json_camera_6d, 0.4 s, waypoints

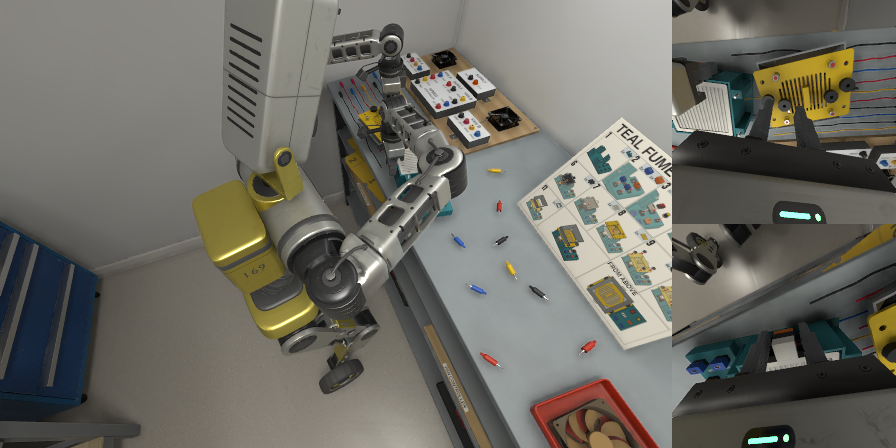R 172 -181 981, 11 55 83, -11 -82 56, 40. L 166 -366 993, 10 54 83, -1 -84 55, 30. Base. Camera 1640, -10 -55 -83
{"right": {"position": [0.172, -0.181, 0.981], "rotation": [-0.988, 0.150, 0.029, -0.109, -0.824, 0.557], "gripper": 0.040}, "left": {"position": [0.166, -0.366, 0.993], "rotation": [-0.995, 0.065, 0.078, -0.012, -0.837, 0.547], "gripper": 0.030}, "base": [0.000, 0.000, 0.000]}

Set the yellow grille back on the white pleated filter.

{"right": {"position": [0.171, -0.187, 0.972], "rotation": [-0.988, 0.151, 0.031, -0.109, -0.824, 0.555], "gripper": 0.040}, "left": {"position": [0.166, -0.366, 0.993], "rotation": [-0.995, 0.065, 0.078, -0.012, -0.837, 0.547], "gripper": 0.030}, "base": [0.000, 0.000, 0.000]}
